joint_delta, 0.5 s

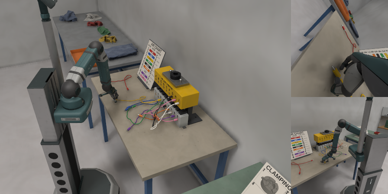R joints -66 59 115 -33 -28, 270 464 825, 31 -2 -95, 3 100 -1, 16, tips 17 25 107, 17 69 108, 6 44 70. Torso joints 749. Base. Camera 516 -1315 2060, 0 83 -56, 100 0 -1

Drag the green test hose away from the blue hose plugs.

R507404568529540498t500501500i500499500m500499504 B500500500
